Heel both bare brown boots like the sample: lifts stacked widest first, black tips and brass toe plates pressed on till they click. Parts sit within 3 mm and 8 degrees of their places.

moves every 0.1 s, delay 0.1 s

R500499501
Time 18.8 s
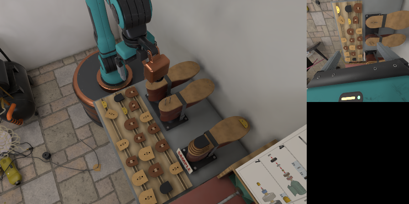C560 R487638368500600500579500561110

R500500499
R500502497
R499511493500501500500
R500524488500503499460
R500539484501510498500
R501550481502518496500
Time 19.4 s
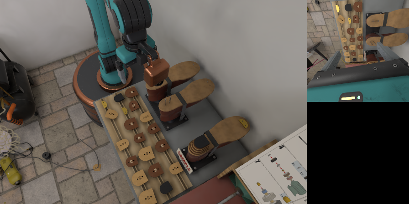C560 R487642366500600500580500560099

R501553480503527494500
R502552481504534493500
R502548482506538492500
R503545482507539492500
R503543480508538493500
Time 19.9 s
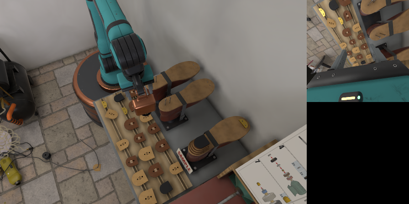C560 R488665357509599504597490524070

R503542478509538493500
R503541476510538494500
R503540476511538494500
R504539475512537494500
R504539474513537495500
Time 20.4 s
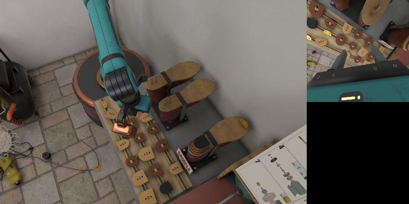C560 R490683347523597509592481465070

R504540474514537495500
R504539473515537496500
R504542472516535496500
R503546470516532496500
R503548470513525497500
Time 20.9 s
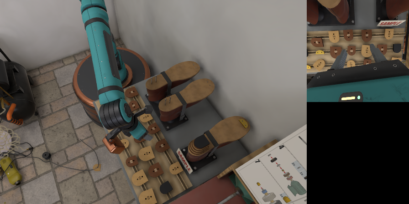C560 R492701335536592513556489418070

R503547472509517498500
R502538478505509499500
R501528486502504500500
R500515493
R500506498
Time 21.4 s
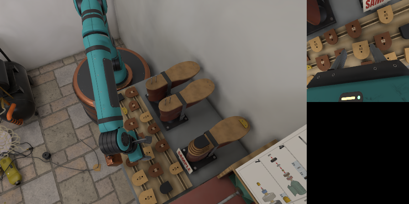C560 R493720323543589516534501406070

R500501500499500500500
hold
hold
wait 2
R501498502
R501497502
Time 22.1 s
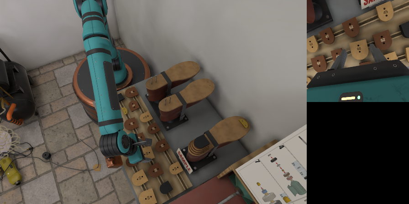C560 R493723323543589515533500406070

hold
R500497502
hold
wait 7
R500507499500499500500
R500515498
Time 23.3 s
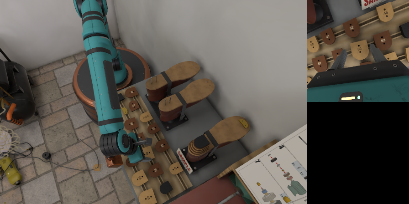C560 R493722323543589515534500406070

R500518498500499500500
R500514499
R500507501
hold
hold
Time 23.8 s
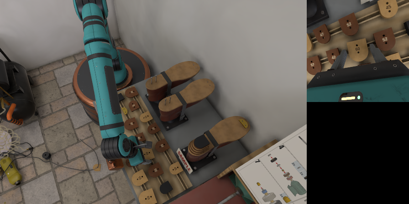C560 R493728322543589516535500406070

R500498501500500500478
hold
hold
hold
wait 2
R501493503500500500508
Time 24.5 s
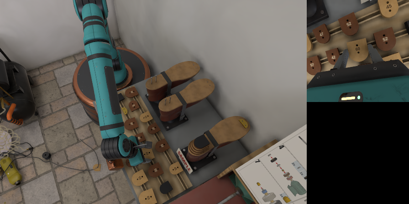C560 R493728322543589516535500406059

R501485505
R502472513
R502461521500499500500
R503452531
R504448537500498500500
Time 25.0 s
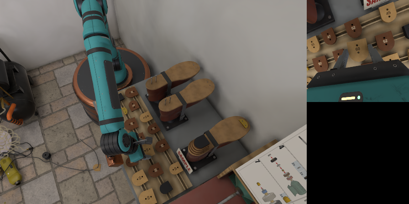C560 R493721325543589516535500406059

R505447542500497500500
R505449545500496500500
R505451547500496500500
R506452549500496500500
R506452549500496500500
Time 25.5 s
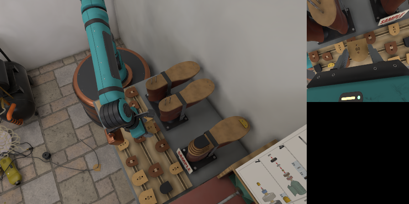C560 R495699343542589517539500408059

R506453550501496500500
R506458553501496500500
R506464557501496500500
R507470561500496499500
R507475562500497499500
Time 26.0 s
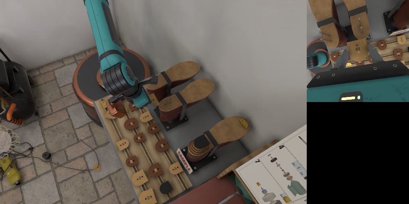C560 R498680365541589520544500410059

R506483560
R505490554
R504499540501499500500
R502505525
R501506511
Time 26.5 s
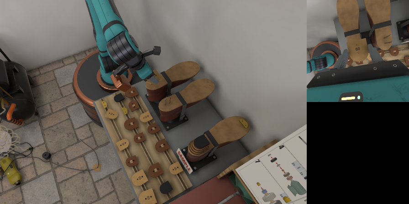C560 R500674389541589521546500411059

hold
hold
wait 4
R499500501
hold
hold
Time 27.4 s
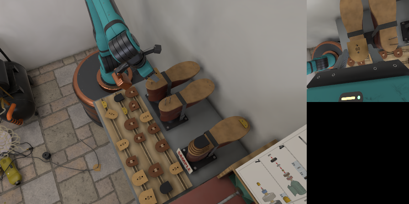C560 R500676392540589522546501411059

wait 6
R499501501499500500490
R499504501
R499505502
R500506501
R500506501
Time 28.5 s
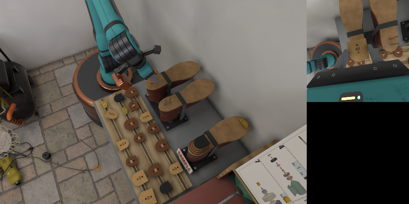C560 R500677392540589521546500411059

R500506501
hold
R499501501
hold
hold
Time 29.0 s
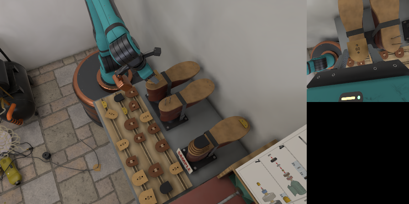C560 R500679392540589521546500411059

R500509501
R500519501
R500527501
R499527501
R499519500
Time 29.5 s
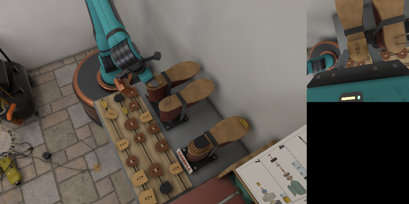C560 R500686392540589521546500411059

R499511501500500500510
R499504501500500500509
hold
hold
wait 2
R497494500
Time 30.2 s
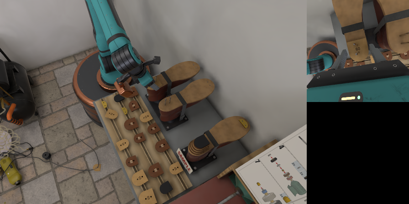C560 R500690392540589521546500411068

R491490499
R478486498
R466488499499500501500
R456501503
R454517508499500502500
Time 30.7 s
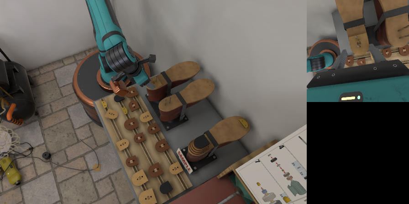C560 R494687391540589521546500411068

R459534515499500502500
R466546519499501503500
R473554521498501503500
R478556521498501503500
R483554520
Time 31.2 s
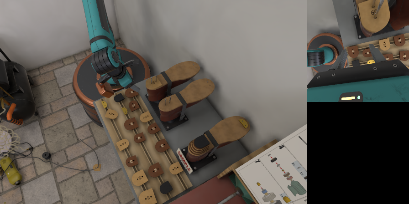C560 R477701397538590519546500411068

R487549517499500502500
R491537512
R495525507
R497512504
hold
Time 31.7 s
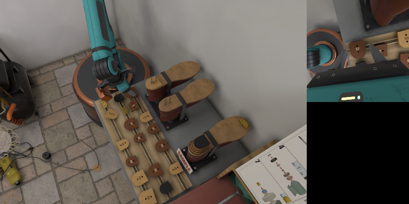C560 R472721403536591518546499411068

R499500501
hold
hold
hold
R499507500501501500500
R499514500501502500500
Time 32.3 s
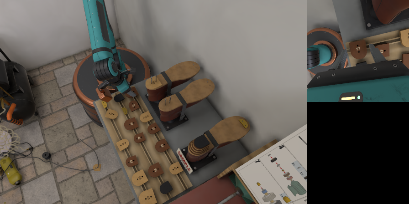C560 R472722403536592518546500411068

R499517500
R499513501
R499507502
R500503501
hold
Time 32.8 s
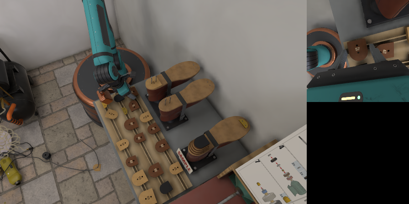C560 R471728403536591518544500410068

R500499500500500500478
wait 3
R500499501
hold
hold
R500493501500500500508
R500485501
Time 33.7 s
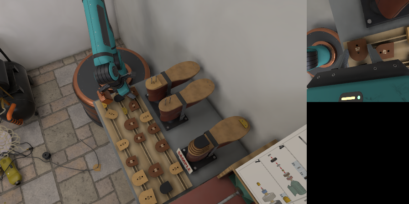C560 R471728403536591518544501410056

R502469501
R504456501
R507444501
R509438501500499500500
R512435500
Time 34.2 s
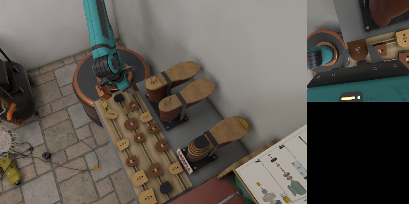C560 R473715403536591518544500410057

R515434499
R519435496501498499500
R523438494
R528448490501498499500
R530458488
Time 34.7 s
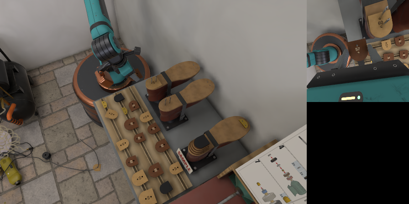C560 R480687402535592519546501411057

R530470486
R529480486
R531489484
R533496482500499500500
R527503485
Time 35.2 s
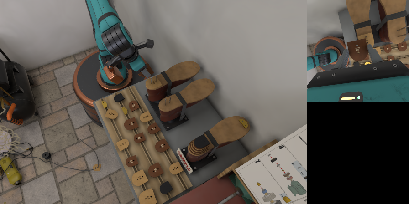C560 R493674396535591520547501411057

R517508491
R507507498
hold
hold
hold
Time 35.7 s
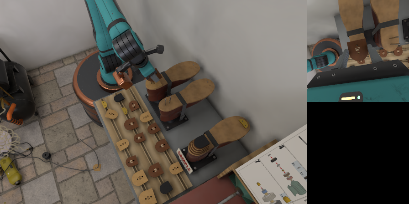C560 R500677392535591520547501412057

R499500501500500499490
R499502501
R499503501
R499504501499500500500
R499505501
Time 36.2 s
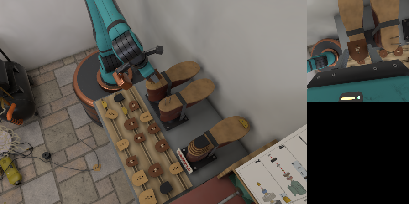C560 R500678392536591520547501412056

R500507501
R500513501
R500519501
R500523501
R499523501
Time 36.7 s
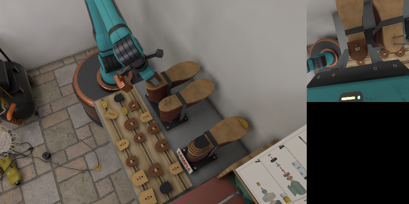C560 R500683392536591520547500412056

R499517501
R499510500500501500510
R500504500500501500509
hold
hold
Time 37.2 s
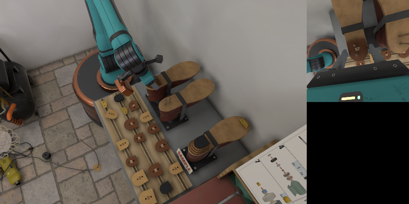C560 R500689392536591519547500412065

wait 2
R497493499
R493488494
R486484481
R482486467
R481494452500499500500
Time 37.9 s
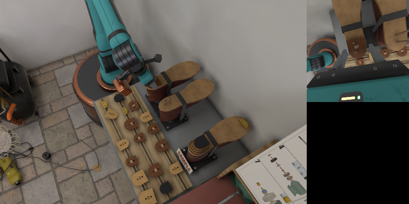C560 R498686390536591519547500411065

R484505443
R488514439500499499500
R491520439
R494523439500500499500
R495526440501500499500
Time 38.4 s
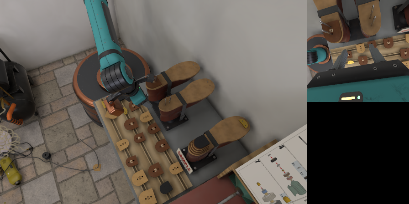C560 R492689366537591520548500412065

R495527440
R495527440500499499500
R495526440
R495526440500499499500
R494526440500500498500
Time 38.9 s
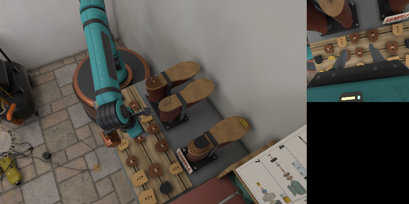C560 R490701339538590522549501413065

R494526440
R494526441
R495526441
R495527445500500500500
R496526452
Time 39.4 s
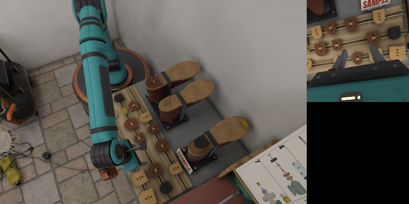C560 R487712312539589522549500413065

R497522466
R498517480
R499509492
hold
hold
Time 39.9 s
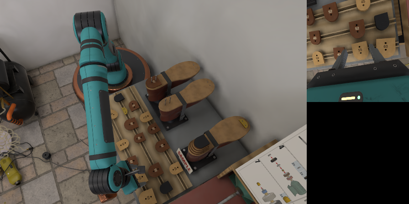C560 R486722297539589523549501413065

hold
hold
R500506499499499499500
R500513498
R499517498
R500513499
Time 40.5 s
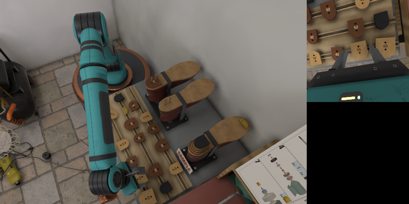C560 R486724296540589522550500413065

R500507501
hold
R500500501
R500499501500500500478
hold
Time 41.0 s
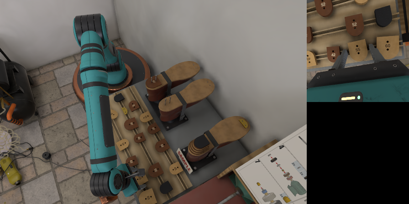C560 R486728296540589522550499413065

hold
hold
R500498501
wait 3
R500493503500500500508
R501486506
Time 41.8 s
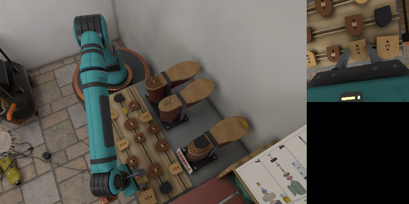C560 R486728296540589522550500413054

R503475516
R505466526
R507459538
R508457546
R509459551
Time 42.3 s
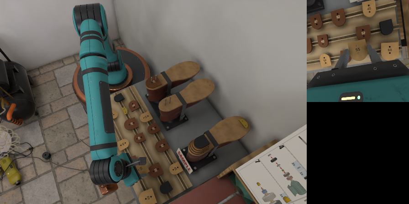C560 R488716305540589522550499413054

R509460553
R509461554500501500500
R509462555
R509463556
R509463556
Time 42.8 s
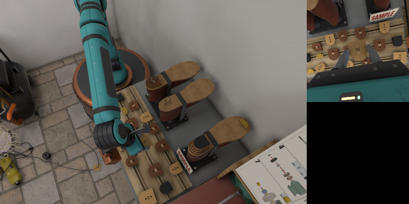C560 R492700328540589521548499413054

R509463555
R509462555500501500500
R509464556
R508467558
R508472560
